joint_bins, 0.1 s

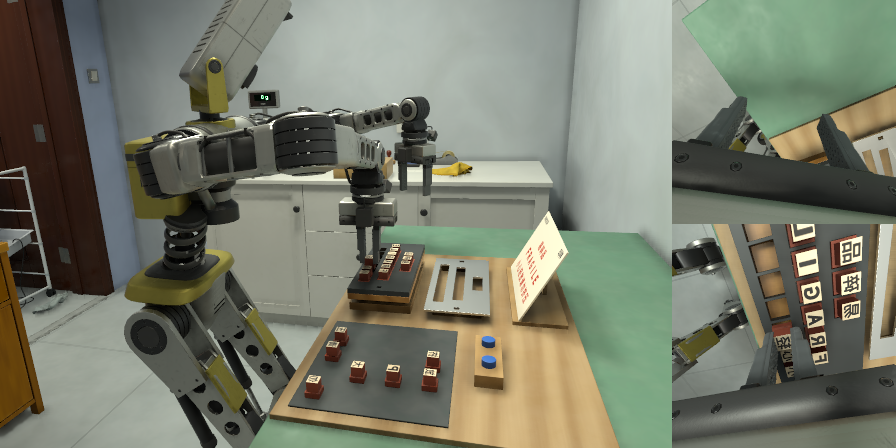R joints 101 23 -104 109 -84 78 -1, 377 -45 90, 0 0 -100, 100 -8 0, 16. L joints 86 60 -75 96 89 -102 80, 455 323 153, 0 0 -100, 70 -71 0, 80. Torso joints 377. Base. Camera 505 -1027 448, -19 94 -28, 98 18 -5

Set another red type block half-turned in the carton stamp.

126 128 127 128 126 127 128 15 128 128 128 128 128 128 128 185 128 128 128 128
